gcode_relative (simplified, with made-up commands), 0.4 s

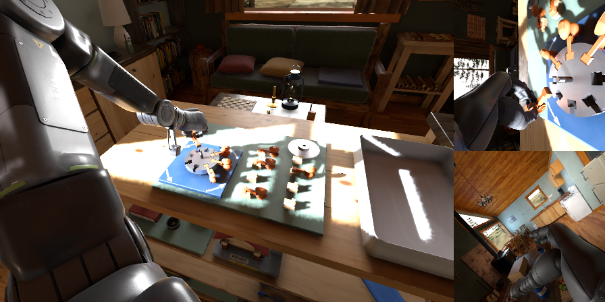R 363 -354 600, 100 3 -9, 5 -97 23, 96, tips 15 -12 123, 21 106 124, 4 106 125, -13 107 122, -28 104 102. L 386 615 100, 20 56 -80, -94 33 0, 8, tips 15 -34 124, 23 -57 125, 7 -57 125, -10 -43 56, -22 -41 51. Base. Head 49 38. Camera 75 65 534, 49 59 -64, 75 -66 -4

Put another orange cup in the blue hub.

T1 G91 G1 X-1.0 Y1.2 Z0.6
T2 G91 G1 X-2.5 Y6.8 Z-14.5 A-0.1 B-0.1 C1.8 S0.0
